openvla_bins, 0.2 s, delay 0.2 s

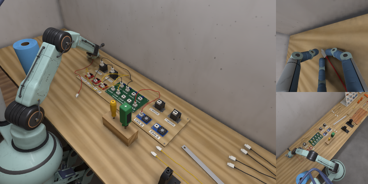R -354 -302 1460, -23 -10 97, 12 98 13, 23, tips 0 -19 146, 17 10 146, -17 10 146. Base. Camera 1679, 4 -73 -69

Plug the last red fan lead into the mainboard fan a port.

128 130 130 128 128 128 40 128 128 128 128 128 128 128 128 128 128 128 128
